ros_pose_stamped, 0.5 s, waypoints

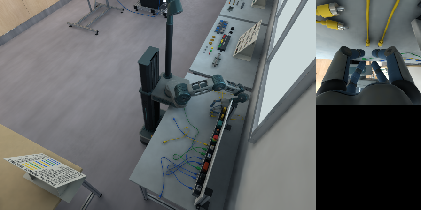R 432 11 62, -68 -19 -71, -29 -82 50, 33, tips 0 -26 158, 26 0 158, 0 26 157, -26 0 157. Base. Camera 394 -1026 1385, -25 54 -81, 91 42 -1
pose: {position: {x: 0.4322, y: 0.0109, z: 0.0625}, orientation: {x: 0.894, y: -0.233, z: -0.329, w: 0.193}}
gripper: {position: 0.0329}
thumb: {thumb_x: 0.0000, thumb_y: -0.0262, thumb_z: 0.1575}
index: {index_x: 0.0261, index_y: 0.0000, index_z: 0.1579}
middle: {middle_x: 0.0000, middle_y: 0.0257, middle_z: 0.1571}
ring: {ring_x: -0.0257, ring_y: 0.0000, ring_z: 0.1573}
base: {forward: 0.0000, left: 0.0000, turn_left: 0.000}

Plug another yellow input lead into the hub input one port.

pose: {position: {x: 0.4300, y: 0.0109, z: 0.0306}, orientation: {x: 0.865, y: -0.230, z: -0.387, w: 0.223}}
gripper: {position: 0.0330}
thumb: {thumb_x: 0.0000, thumb_y: -0.0265, thumb_z: 0.1576}
index: {index_x: 0.0265, index_y: 0.0000, index_z: 0.1574}
middle: {middle_x: 0.0000, middle_y: 0.0251, middle_z: 0.1572}
ring: {ring_x: -0.0256, ring_y: 0.0000, ring_z: 0.1572}
base: {forward: 0.0001, left: 0.0000, turn_left: 0.000}
